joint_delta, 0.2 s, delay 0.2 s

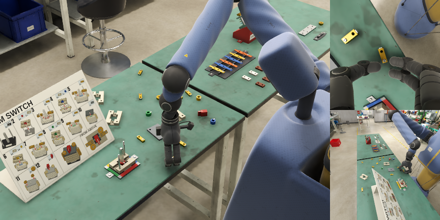R joints 117 14 -110 130 -64 12 59, 504 50 15, 0 0 -100, -82 57 0, 17, tips 0 -20 158, 15 19 160, -15 19 160. Torso joints 559. Base. Camera -404 939 1236, 57 -54 -62, -69 -72 0

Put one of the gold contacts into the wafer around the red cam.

R491497495498500488503499t500500500i500500500m500500500 B500500500
